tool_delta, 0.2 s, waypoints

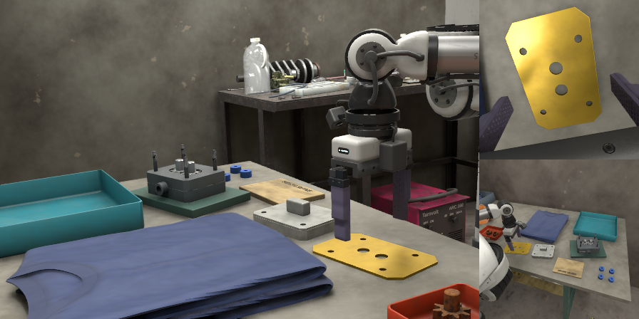R 167 276 809, -1 100 0, 78 1 62, 110. Base. Camera 328, -1 22 98, 100 6 0

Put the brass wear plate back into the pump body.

R501500505500500499500 B500500500
